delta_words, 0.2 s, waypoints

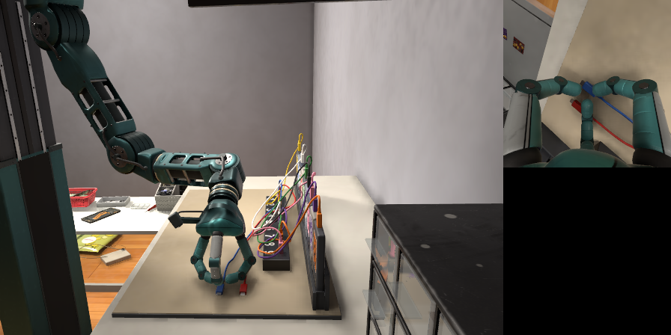R -72 413 646, -4 89 -45, 7 45 89, 20, tips 0 -18 135, 15 9 135, -17 10 135. Base. Camera 436, -1 27 96, 100 3 0

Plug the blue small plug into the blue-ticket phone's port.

R left 1 down 7 open 5t500497501i503502502m498501502 B500500500
